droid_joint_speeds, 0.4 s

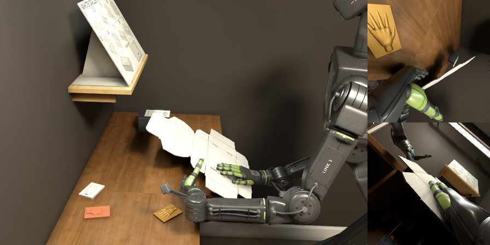R joints -16 -9 -15 77 -34 30 9, 398 32 733, 76 30 -57, 46 38 81, 30, tips 54 104 74, 27 144 96, 4 154 101, -18 145 97, -39 122 87. L joints 17 24 3 67 100 -83 61, 493 205 898, 2 -93 36, -48 31 82, 96, tips 15 12 123, 21 -106 124, 4 -106 125, -13 -107 122, -28 -104 102. Torso joints 458. Base. Camera 205 1295 1593, 26 -87 -42, -95 -30 3

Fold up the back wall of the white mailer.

[0.00, 0.00, 0.00, 0.00, 0.00, 0.00, 0.00, 0.66, 0.005, -0.003, 0.000, 0.000, 0.003, -0.001, 0.001, 0.006, -0.011, 0.000, 0.000, 0.000, -0.002, 0.000, -0.003, 0.02, -0.04, -0.03, 0.02, -0.03, 0.04, 0.03, 0.00, 0.000, 0.000, 0.000, 0.000, 0.000, 0.000, 0.000, 0.000, 0.000, 0.000, 0.000, 0.000, 0.000, 0.000, 0.000, 0.000, 0.000, 0.000, 0.000]
